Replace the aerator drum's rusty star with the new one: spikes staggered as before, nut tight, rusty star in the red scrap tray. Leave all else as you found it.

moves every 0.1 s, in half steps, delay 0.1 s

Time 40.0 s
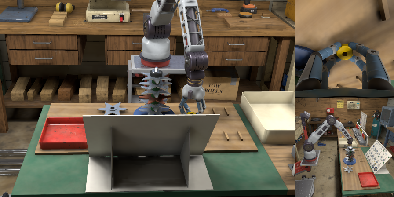C528 R553700599500600500590500456016t519484646i518517645m482516646r482485646e536569662

Rt500500499i500499500m500499500r500501500
Rt500499500i500500499m500501500r500500499
Ri500500499r500500499
Ri500500499
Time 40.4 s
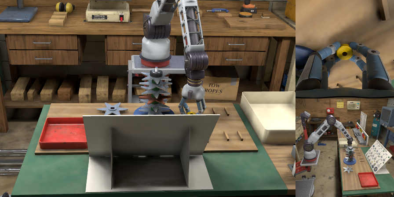C528 R553700599500600500590500456020t520482646i518519646m482518646r482483646e536569662

Rt499497500i500502500m500503500r500498500
Rt499492500i500508501m500508500r500491501
Rt499489500i500511501m500511500r500488501
Rm500508501
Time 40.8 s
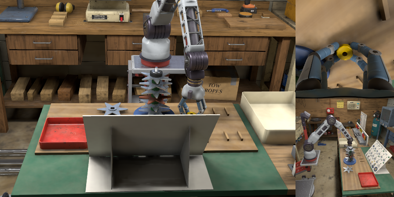C528 R553700599500600500590500456030t519477646i518523646m482522646r482478646e536569662

Rt499497500i500503500r500495500
Rm500501500r500499500
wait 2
R500482500t500497500i500503500m500503500r500497500
R499458498t500493500i500506500m500507500r500494500
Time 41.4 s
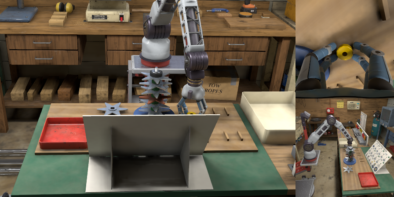C528 R553700599500600500590500456041t518472646i518529646m482528646r482471646e536569662

R497426499r500494500
R494406499
R493392500
R490390499
